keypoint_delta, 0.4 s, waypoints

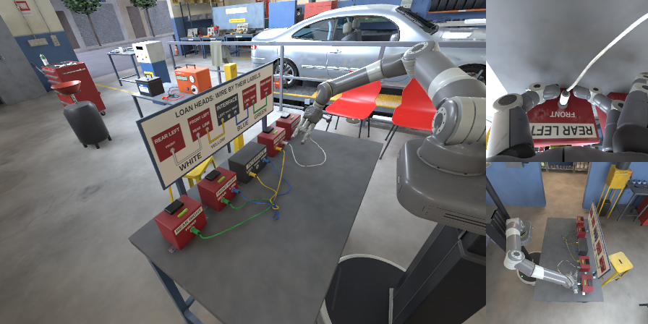R 307 641 1165, -35 93 13, -47 -5 -88, 22, tips 0 -24 157, 30 122 159, 0 21 160, -30 124 158. Base. Camera 679, -5 58 81, 100 8 0

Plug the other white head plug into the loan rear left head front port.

R500500500495499492504500510t500504500i500503497m500496500r500501499 B500500500
